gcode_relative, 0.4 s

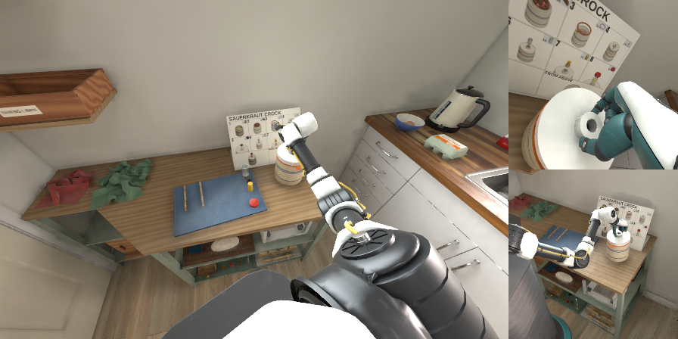R 517 -555 995, -1 -1 -100, 75 -66 0, 23, tips 14 19 124, 14 70 124, 6 45 63, -10 43 56, -22 41 51. Base. Head -32 46. Camera 61 -48 1535, 59 -36 -72, -53 -85 0

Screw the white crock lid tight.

G91 G1 X0.5 Y-0.3 Z-0.3 A0.4 B0.1 C-15.6 S8.6
